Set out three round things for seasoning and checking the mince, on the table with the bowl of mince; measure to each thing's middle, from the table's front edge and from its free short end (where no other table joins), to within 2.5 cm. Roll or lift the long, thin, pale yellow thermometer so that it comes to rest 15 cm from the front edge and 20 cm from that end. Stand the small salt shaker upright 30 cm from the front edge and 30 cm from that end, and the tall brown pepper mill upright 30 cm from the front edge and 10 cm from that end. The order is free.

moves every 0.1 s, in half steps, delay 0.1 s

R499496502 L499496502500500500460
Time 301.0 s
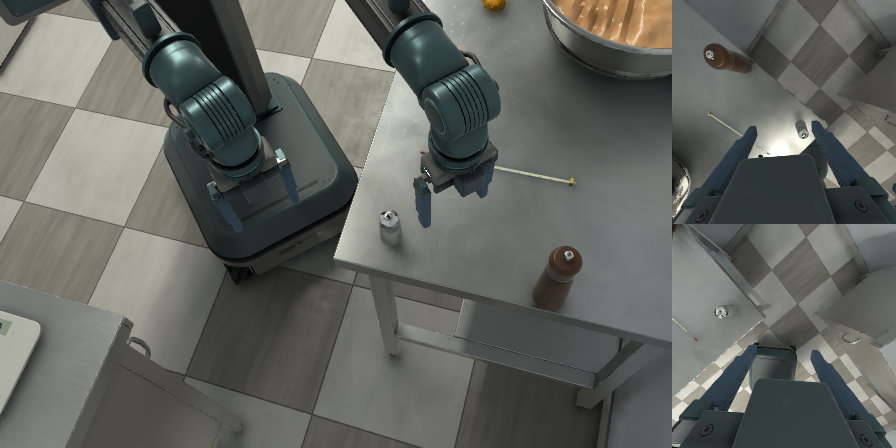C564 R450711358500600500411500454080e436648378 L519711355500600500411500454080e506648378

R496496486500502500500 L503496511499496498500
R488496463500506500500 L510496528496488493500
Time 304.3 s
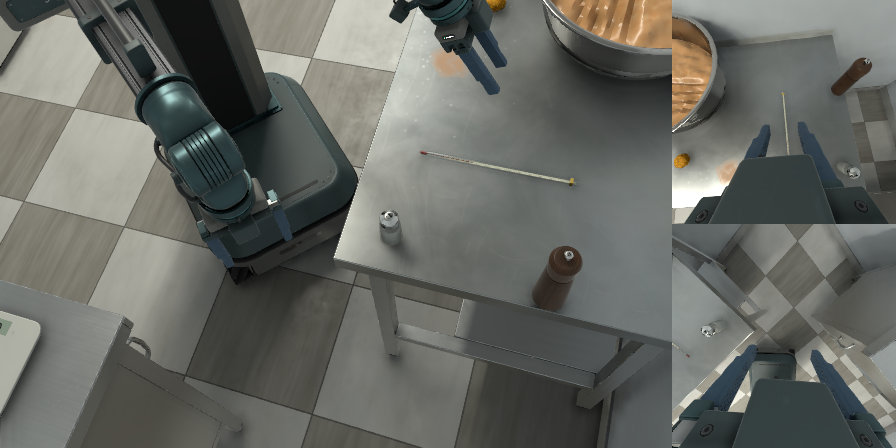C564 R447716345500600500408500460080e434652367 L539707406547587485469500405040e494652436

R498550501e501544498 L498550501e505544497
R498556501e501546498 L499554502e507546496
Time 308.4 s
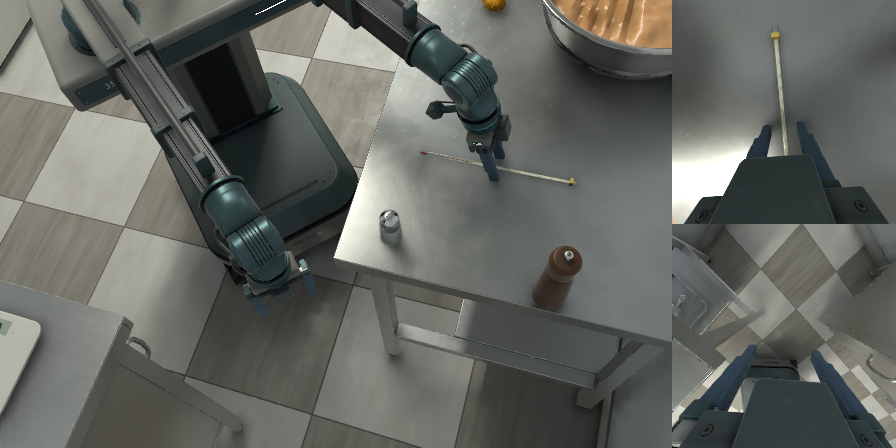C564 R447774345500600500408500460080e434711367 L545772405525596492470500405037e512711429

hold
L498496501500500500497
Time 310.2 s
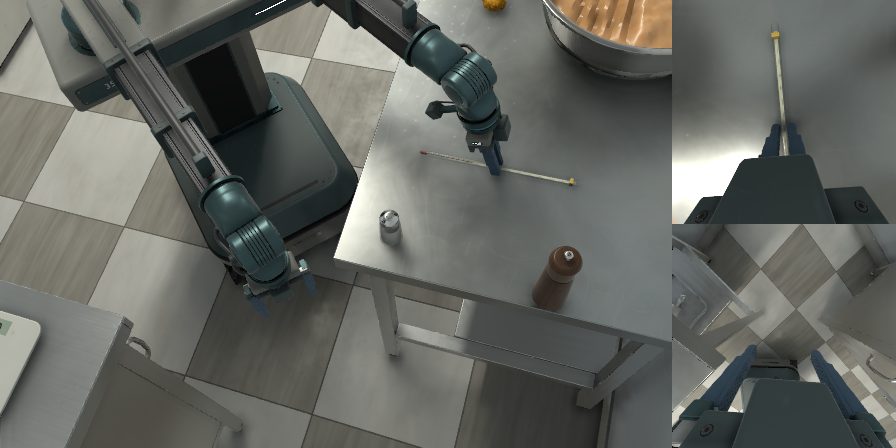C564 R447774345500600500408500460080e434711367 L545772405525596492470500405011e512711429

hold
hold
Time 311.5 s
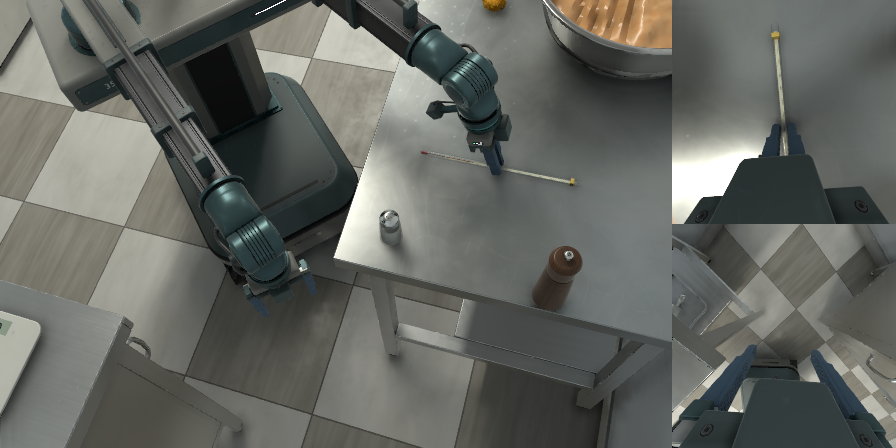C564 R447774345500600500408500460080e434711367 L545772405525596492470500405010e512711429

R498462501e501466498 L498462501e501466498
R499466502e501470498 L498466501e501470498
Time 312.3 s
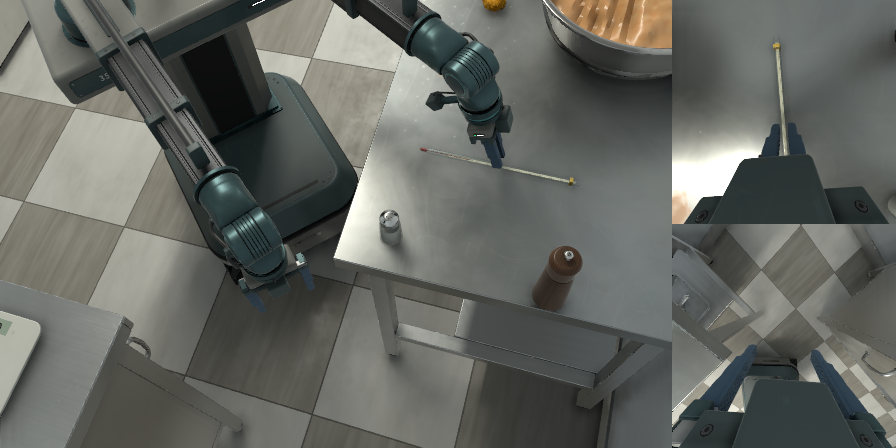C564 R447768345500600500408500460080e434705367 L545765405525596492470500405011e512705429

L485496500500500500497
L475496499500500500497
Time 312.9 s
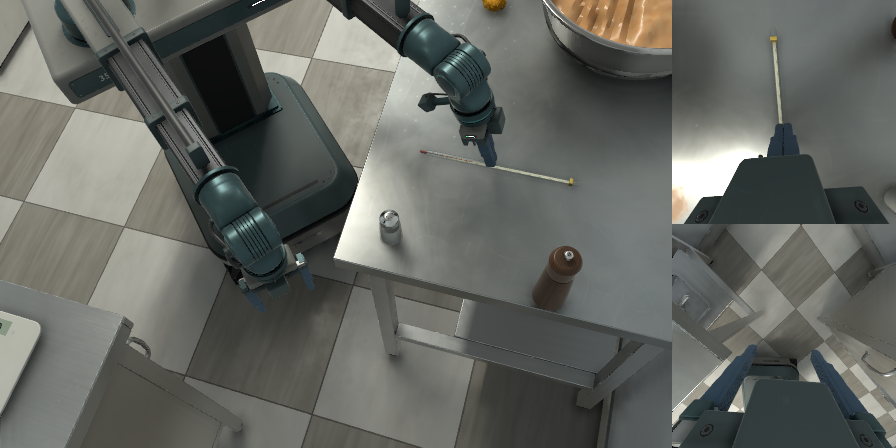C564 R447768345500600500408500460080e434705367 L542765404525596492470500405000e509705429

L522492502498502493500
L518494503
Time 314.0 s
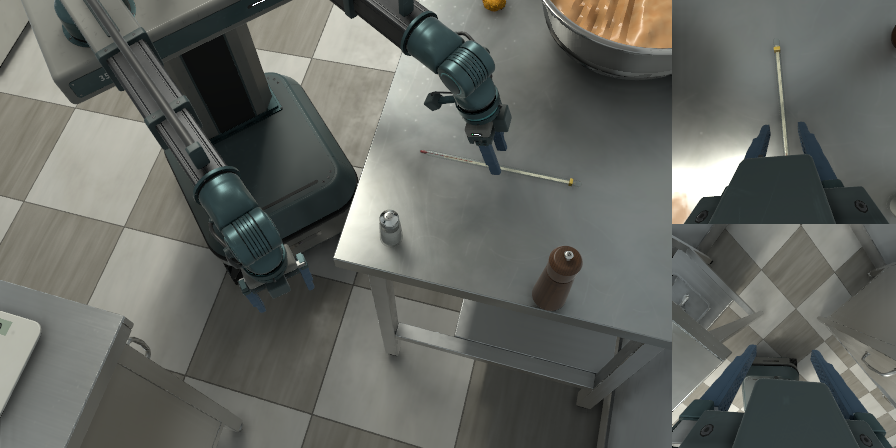C564 R447768345500600500408500460080e434705367 L545765405528596491469500405040e511705430

R499528502e500530500 L499526502e500530500
R498532499e501534498 L500532500e502534501
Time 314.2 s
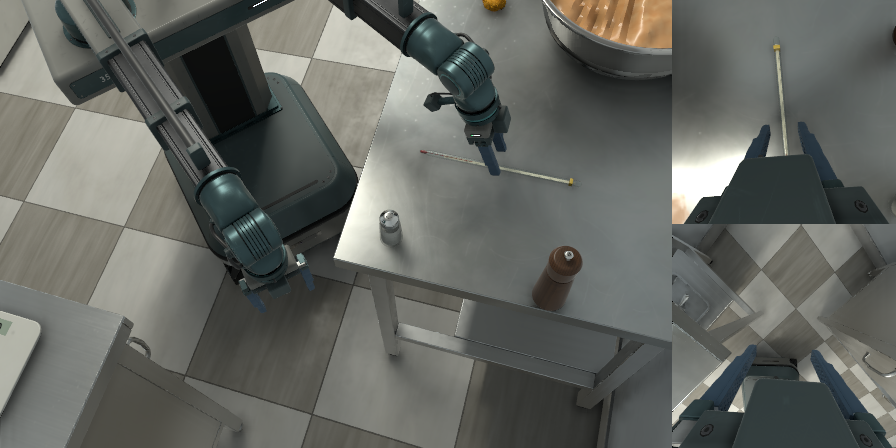C564 R447769345500600500408500460080e434706367 L545766405528596491469500405040e511706430

R498522499e501526498 L499522502e502526501
hold
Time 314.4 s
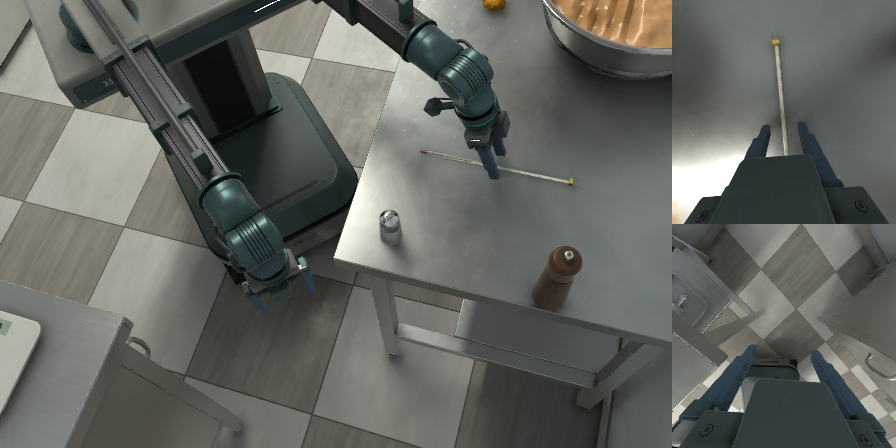C564 R447773345500600500408500460080e434710367 L545770405528596491469500405040e511710430

hold
R499496502
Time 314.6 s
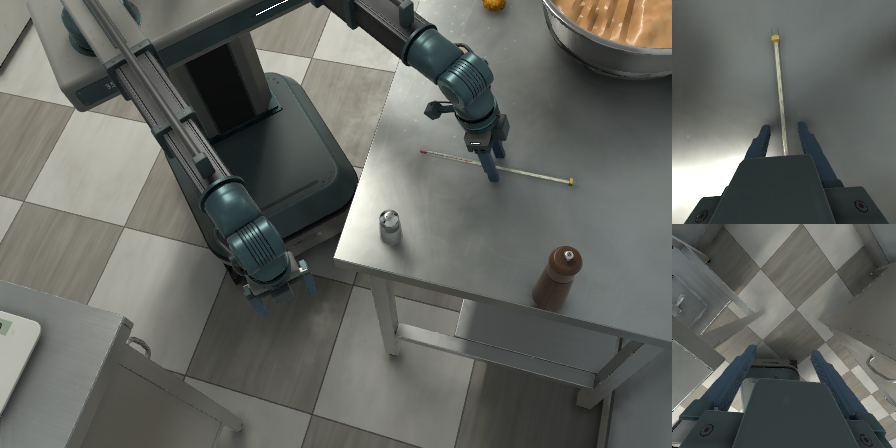C564 R447774345500600500408500460080e434711367 L545772405528596491469500405040e511711430

hold
L498498499
L498498499500500500494
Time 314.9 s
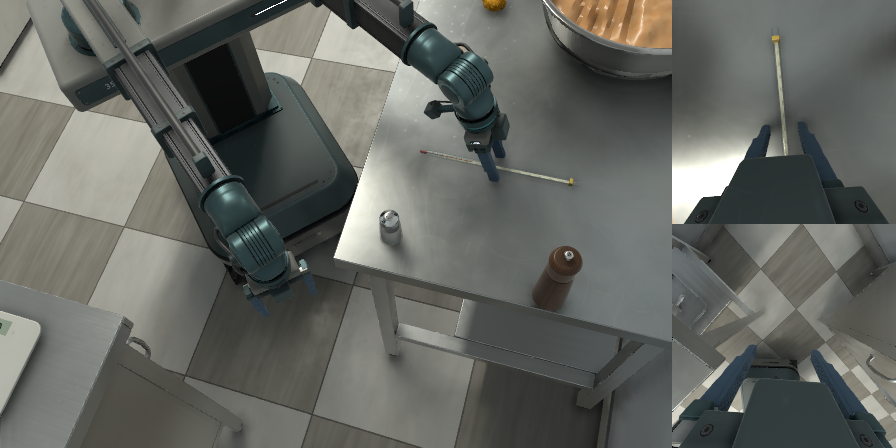C564 R447774345500600500408500460080e434711367 L545771405528596491469500405040e511711430

hold
L499496502
hold
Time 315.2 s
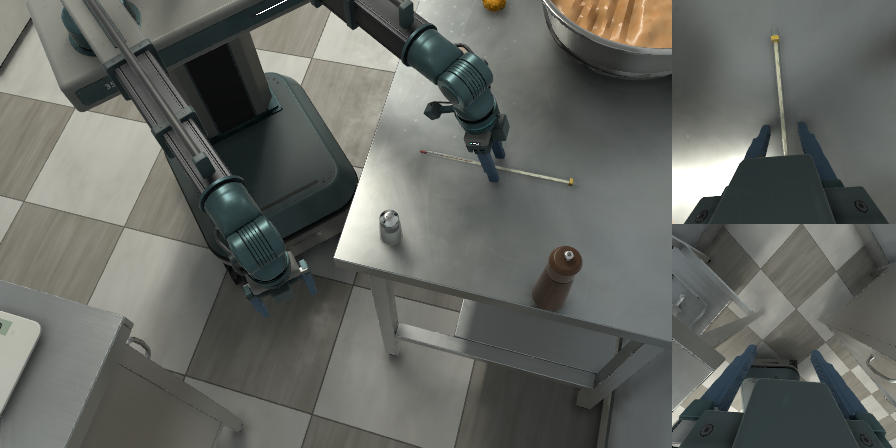C564 R447774345500600500408500460080e434711367 L545772405528596491469500405040e511711430

hold
hold
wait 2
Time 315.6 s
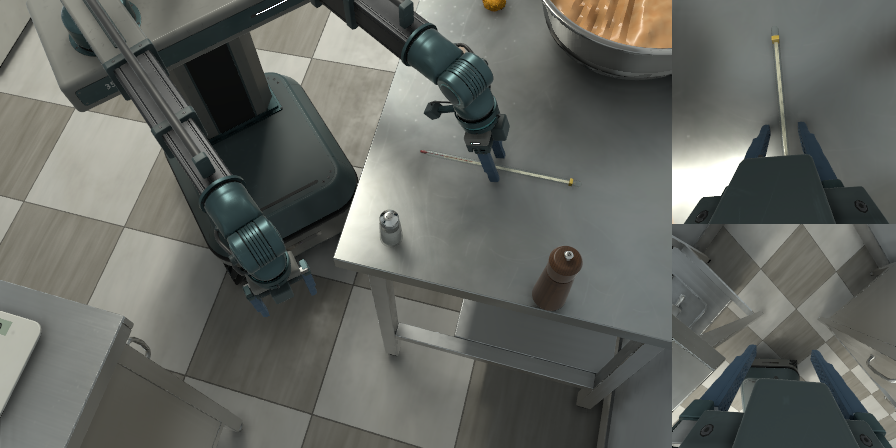C564 R447774345500600500408500460080e434711367 L545772405528596491469500405040e511711430

L498496501500500500494
hold
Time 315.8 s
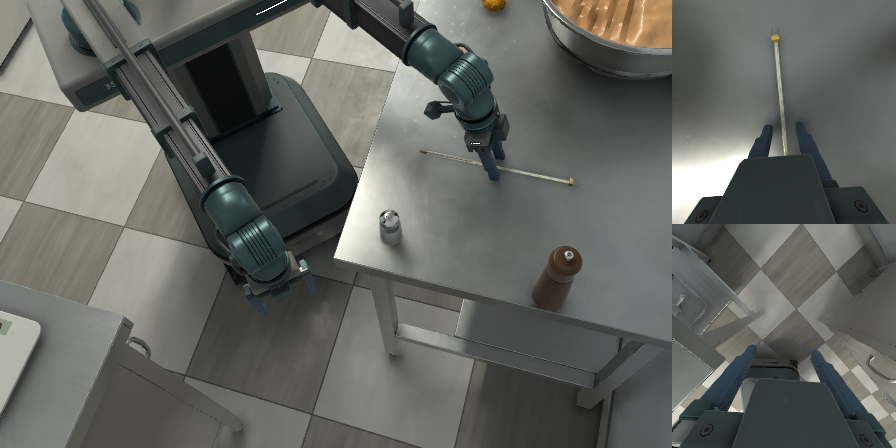C564 R447774345500600500408500460080e434711367 L545772405528596491469500405029e511711430

L499496502500500500494
L500496500
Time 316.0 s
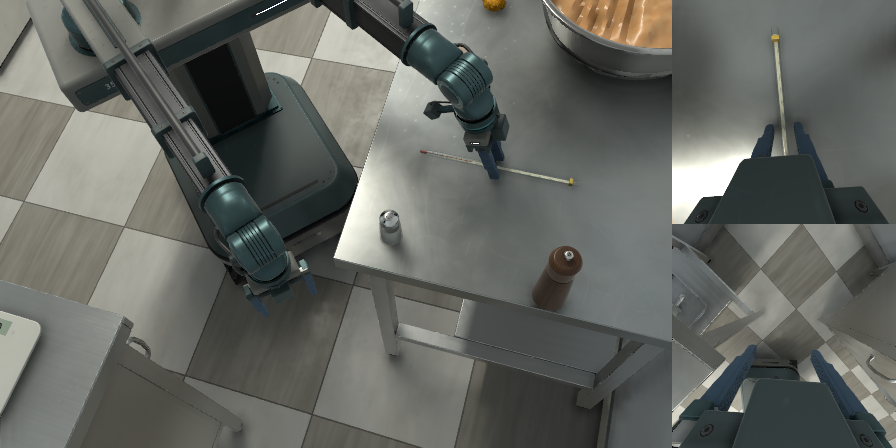C564 R447774345500600500408500460080e434711367 L545772405528596491469500405023e511711430

L500496500500500500494
hold
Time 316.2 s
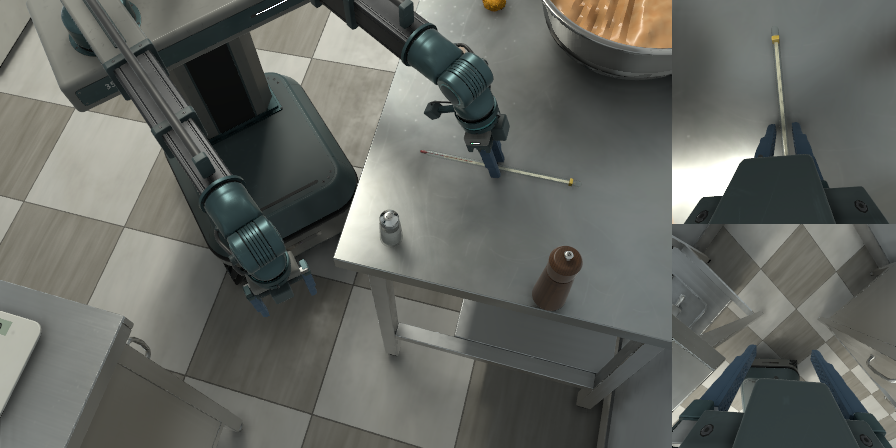C564 R447774345500600500408500460080e434711367 L545772405528596491469500405017e511711430

L498496501500500500494
hold
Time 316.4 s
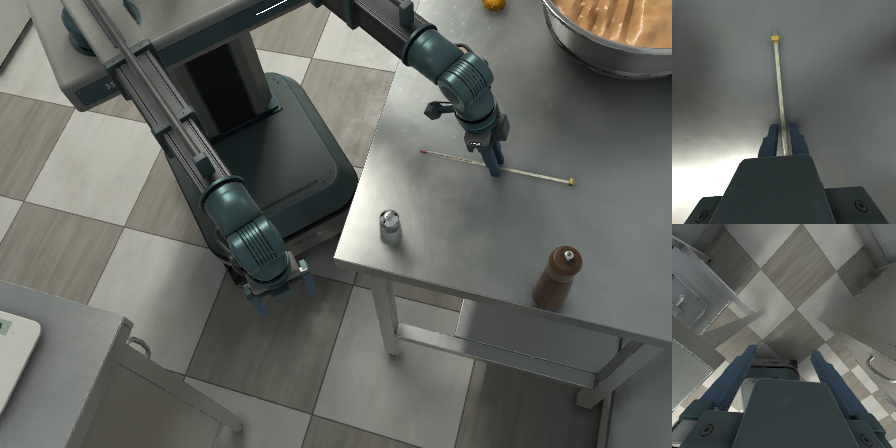C564 R447774345500600500408500460080e434711367 L545772405528596491469500405011e511711430

L499496502498500499497
hold
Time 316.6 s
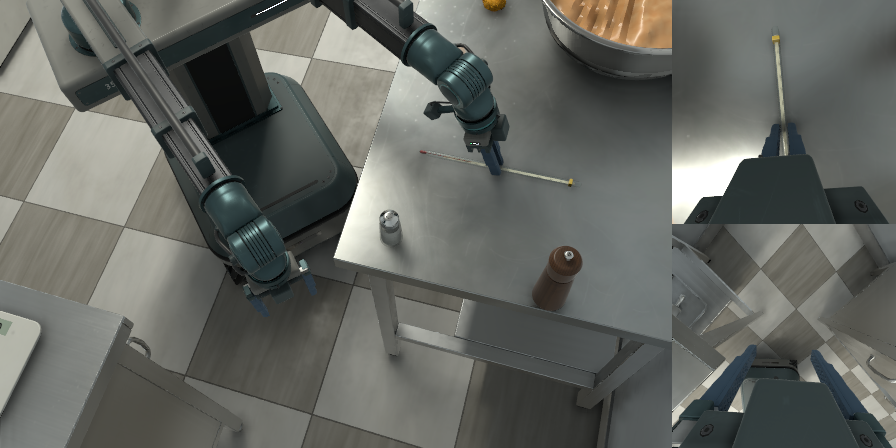C564 R447774345500600500408500460080e434711367 L545772405528596491469500405010e511711430

L499496502500500500497
hold
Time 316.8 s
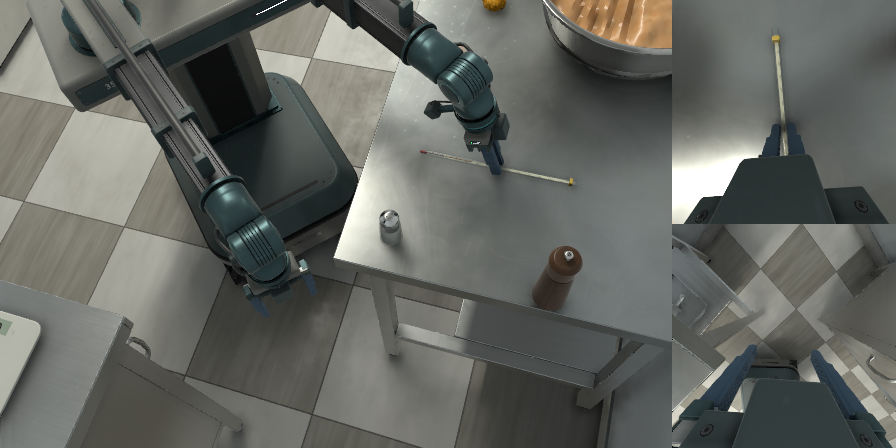C564 R447774345500600500408500460080e434711367 L545771405528596491469500405010e511711430

hold
R498494501 L498494501
R498482501e500486500 L498482501e501486498
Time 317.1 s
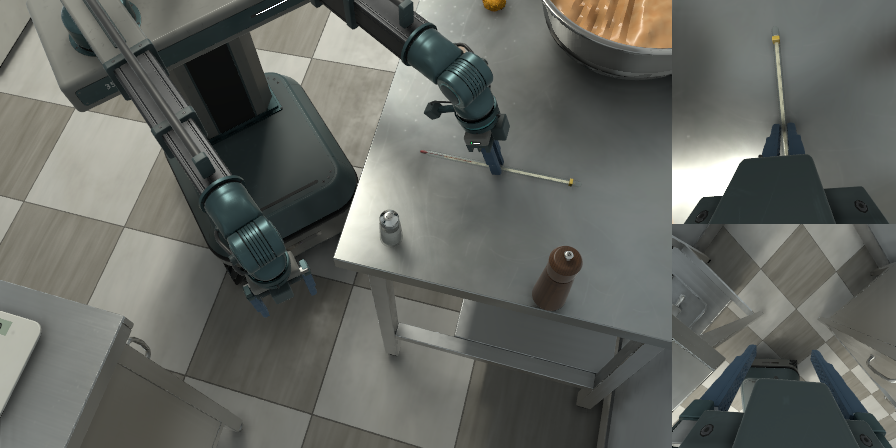C564 R447774345500600500408500460080e434711367 L545772405528596491469500405010e511711430

R499468502e500472500 L498468501e502472499
R499462502e500466500 L499462502e502466499
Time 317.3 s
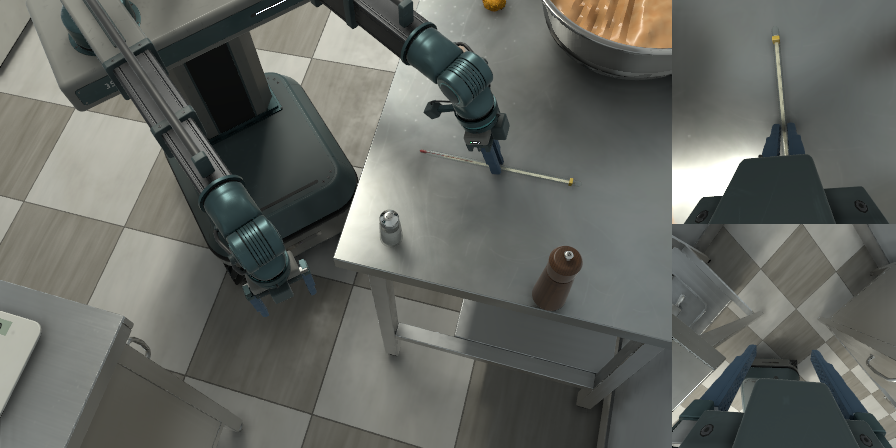C564 R447773345500600500408500460080e434710367 L545770405528596491469500405010e511710430

R499470502e500474500 L500470500e502474499
hold
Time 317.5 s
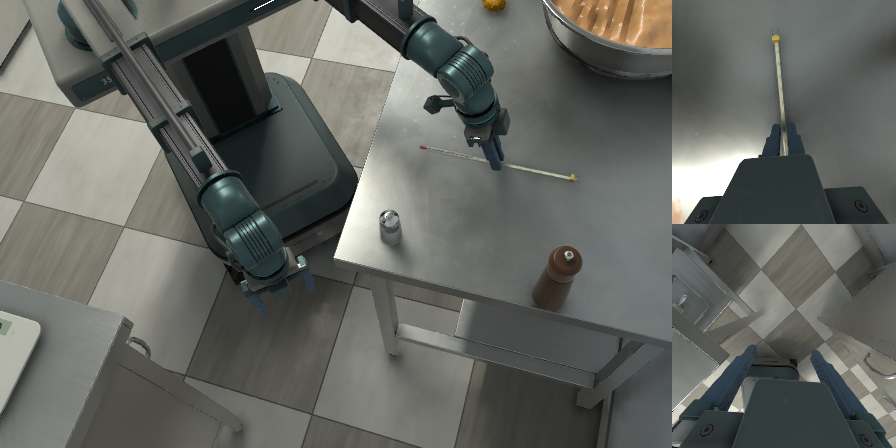C564 R447769345500600500408500460080e434707367 L545767405528596491469500405010e511707430

hold
hold
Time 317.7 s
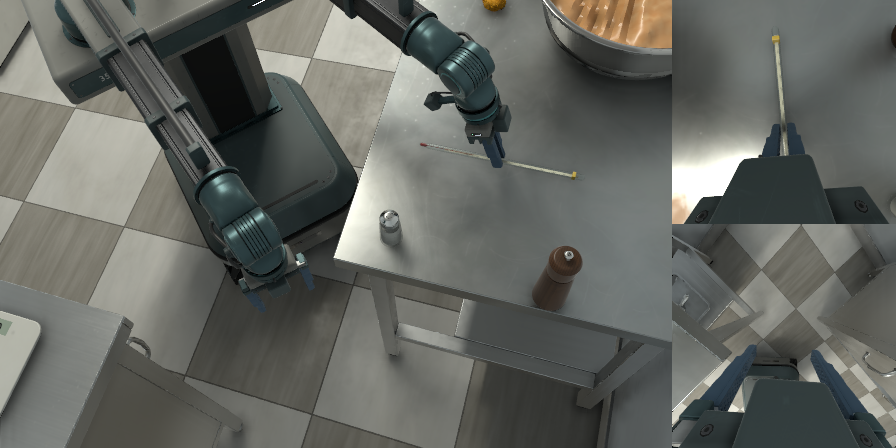C564 R447768345500600500408500460080e434705367 L545765405528596491469500405010e511705430

hold
L479496500
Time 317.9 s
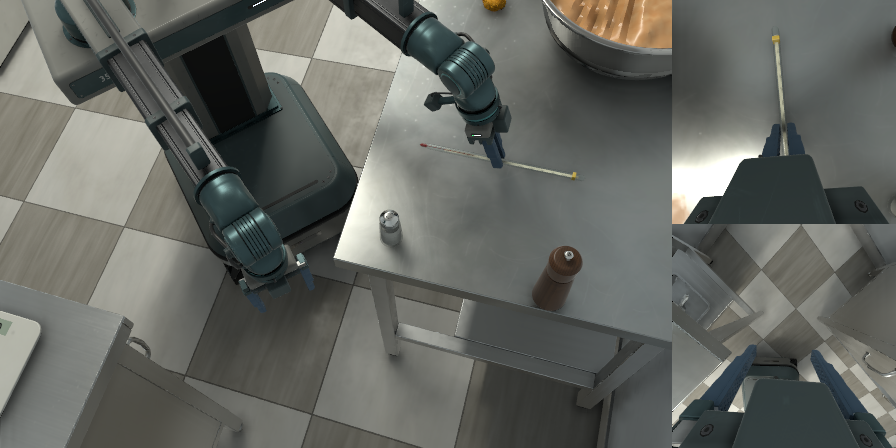C564 R447768345500600500408500460080e434705367 L545765405528596491469500405010e511705430

L457496496
L436496491
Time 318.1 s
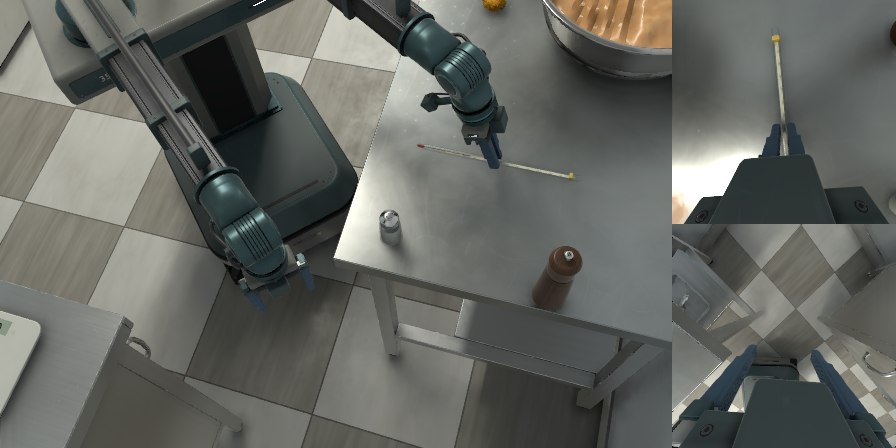C564 R447768345500600500408500460080e434705367 L542765404528596491469500405010e509705430

L424496490
L420496489
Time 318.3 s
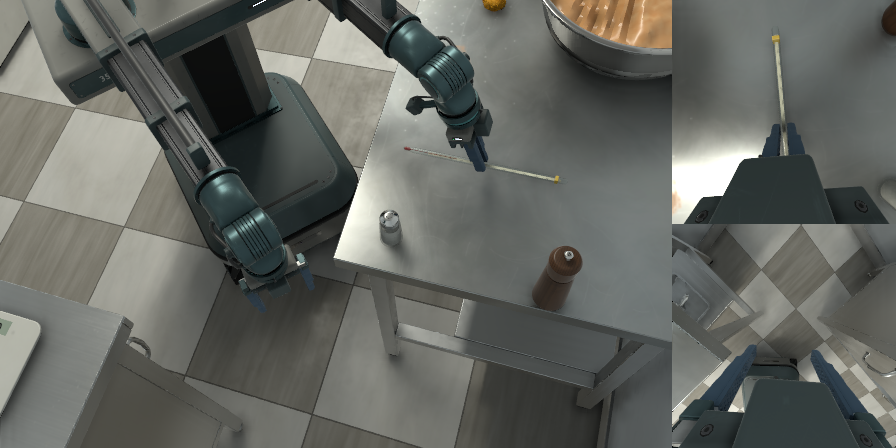C564 R447768345500600500408500460080e434705367 L535765403528596491469500405010e504705429

L426496490
L438498492
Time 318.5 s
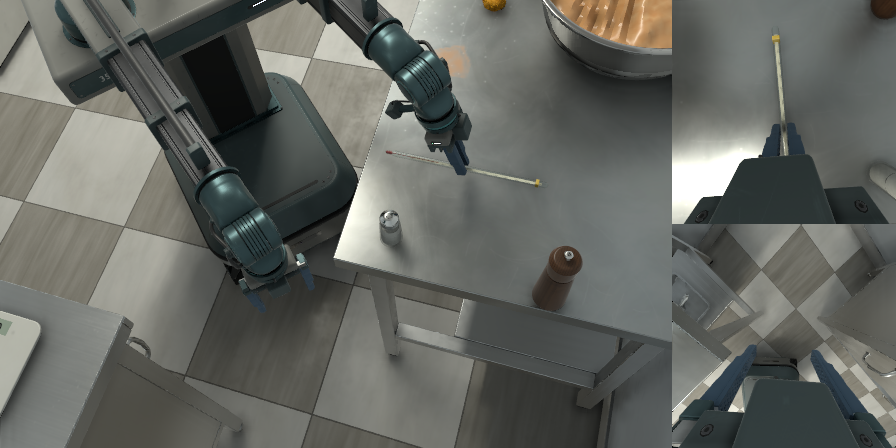C564 R447768345500600500408500460080e434705367 L527765402528595491469500405010e496705429

L450498493
L474496496
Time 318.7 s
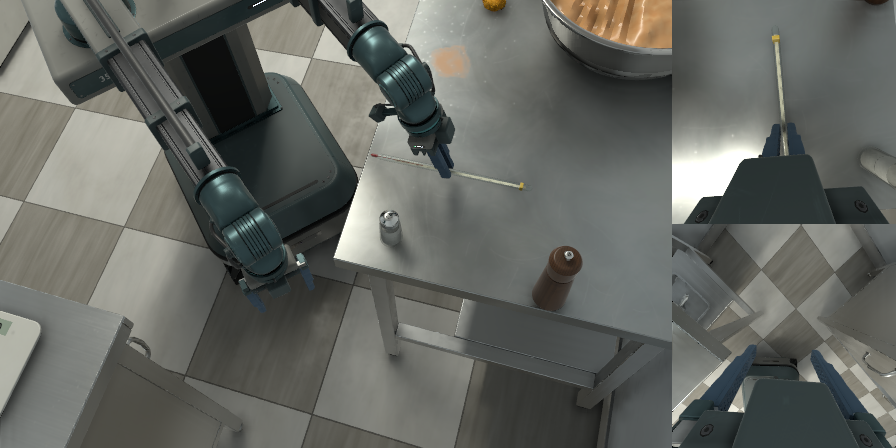C564 R447768345500600500408500460080e434705367 L521765401528596491469500405010e490705428

L490496499
hold
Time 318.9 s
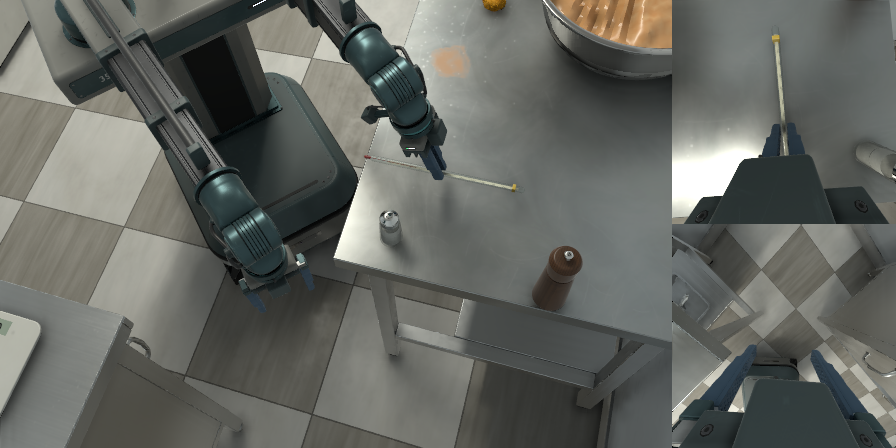C564 R447768345500600500408500460080e434705367 L518765400528595491469500405010e488705428

hold
R498500501 L499502502
R498512501e501516498 L499514502e502516501
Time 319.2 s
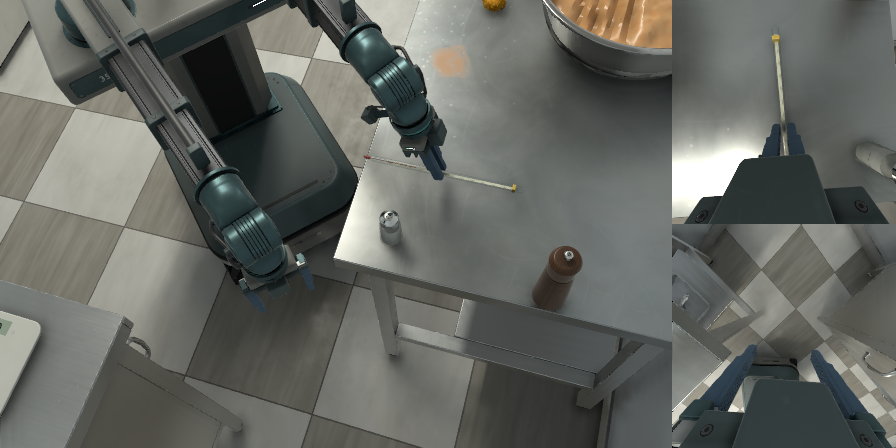C564 R447768345500600500408500460080e434705367 L518765400528596491469500405010e488705428

R500526500e501528498 L499526502e502528501
R500530500e501534498 L499530502e502534501
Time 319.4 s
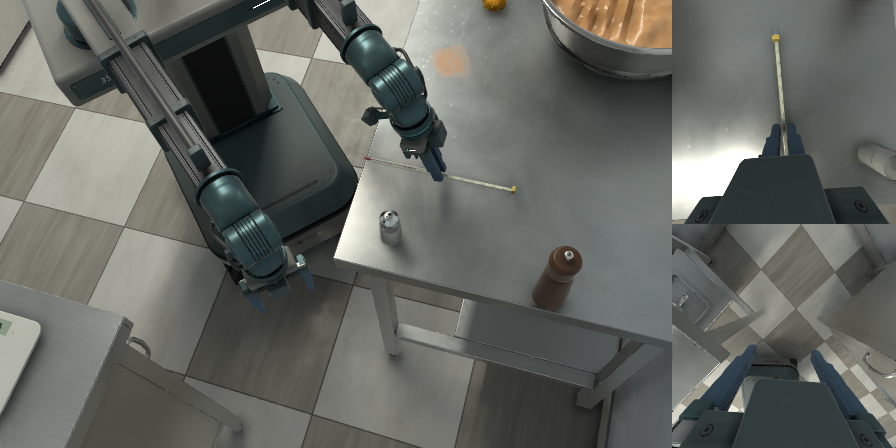C564 R447770345500600500408500460080e434706367 L518767400528596491469500405010e488706428

R499520502e500524500 L499520502e502524501
hold
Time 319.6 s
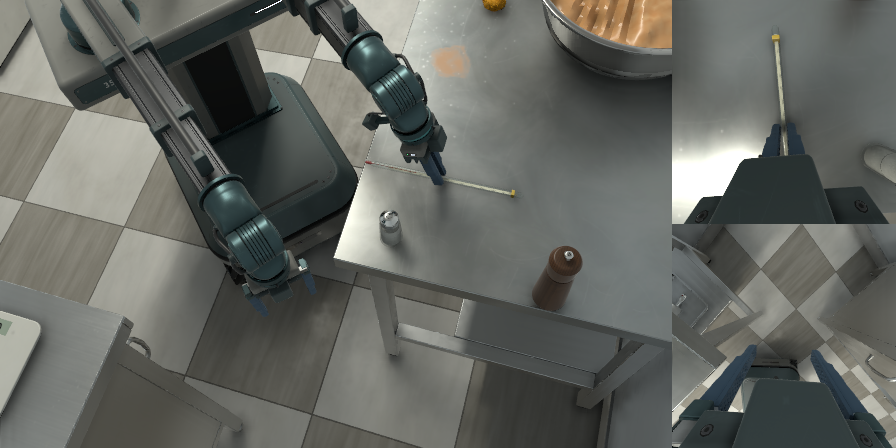C564 R447774345500600500408500460080e434710367 L519771400528596491469500405010e488710428

hold
hold
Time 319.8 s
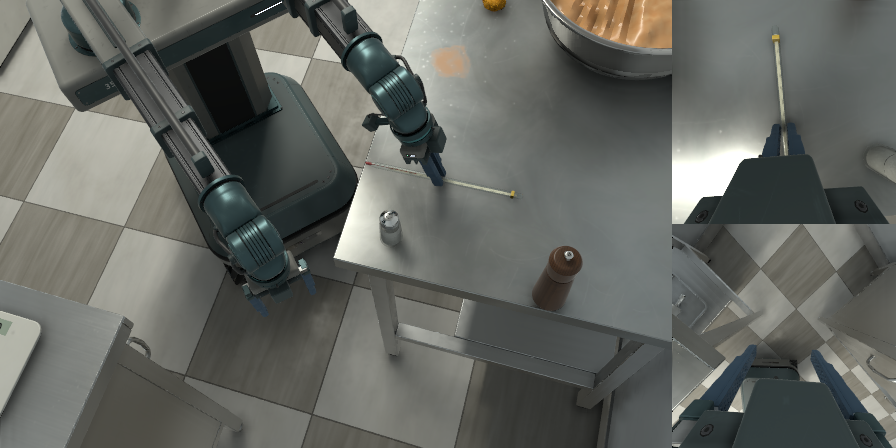C564 R447774345500600500408500460080e434711367 L518771401528596491469500405010e488711428

L500498500500500500530
hold
hold
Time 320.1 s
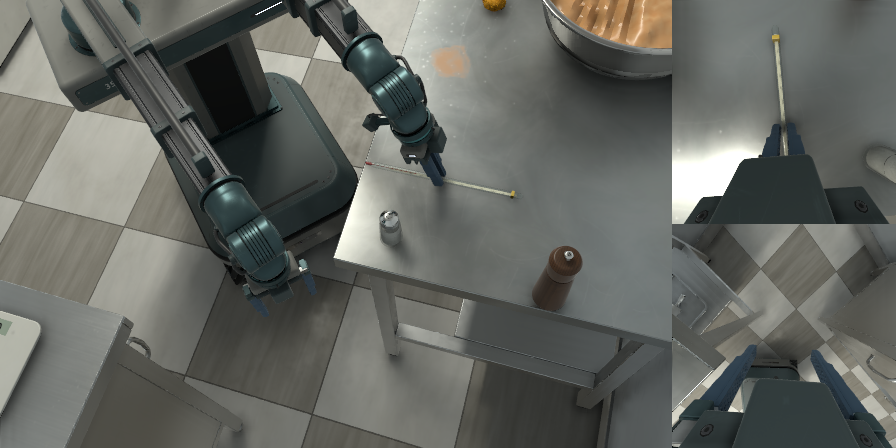C564 R447774345500600500408500460080e434711367 L519771400528596491469500405010e488711428

hold
hold
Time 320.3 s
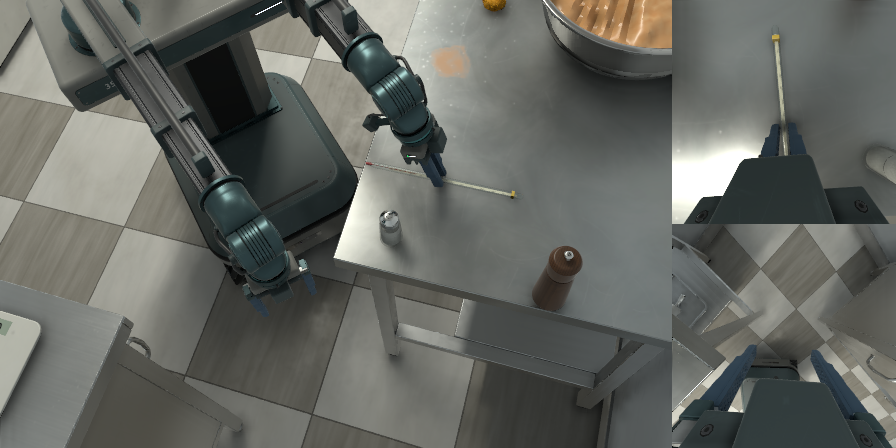C564 R447774345500600500408500460080e434711367 L519771400528596491469500405019e488711428

hold
L498496501499502498500
